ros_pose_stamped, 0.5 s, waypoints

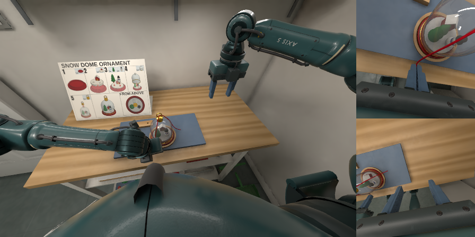R 459 -239 233, 1 0 -100, 0 -100 0, 60. L 359 50 47, 34 -12 -93, 1 -99 14, 1. Base. Camera 108 -14 504, 67 -12 -73, -17 -99 0
right_pose: {position: {x: 0.4585, y: -0.2390, z: 0.2330}, orientation: {x: 1.000, y: -0.001, z: 0.007, w: 0.002}}
right_gripper: {position: 0.0599}
left_pose: {position: {x: 0.3588, y: 0.0499, z: 0.0470}, orientation: {x: 0.982, y: 0.018, z: 0.174, w: 0.066}}
left_gripper: {position: 0.0009}
base: {forward: 0.0000, left: 0.0000, turn_left: 0.000}

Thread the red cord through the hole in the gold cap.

right_pose: {position: {x: 0.4586, y: -0.2388, z: 0.2329}, orientation: {x: 1.000, y: -0.001, z: 0.006, w: 0.002}}
left_pose: {position: {x: 0.3583, y: 0.0500, z: 0.0504}, orientation: {x: 0.982, y: 0.018, z: 0.174, w: 0.066}}
left_gripper: {position: 0.0199}
base: {forward: -0.0003, left: -0.0001, turn_left: 0.000}
